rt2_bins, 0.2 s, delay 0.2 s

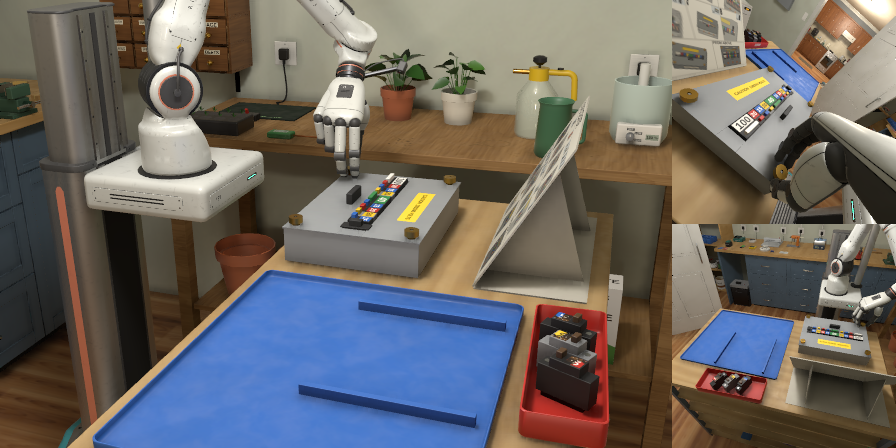R 408 166 94, -1 0 -100, 12 -99 0, 29, tips 21 41 176, 34 91 178, 9 91 177, -14 58 83, -32 58 74. Base. Camera 950 -1406 599, -32 87 -36, 94 34 -2

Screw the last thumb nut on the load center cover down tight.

0 127 128 128 128 128 168 213 128 130 128 128 125 128 128 125 128 128 128 131 128 127 131 128 128 128
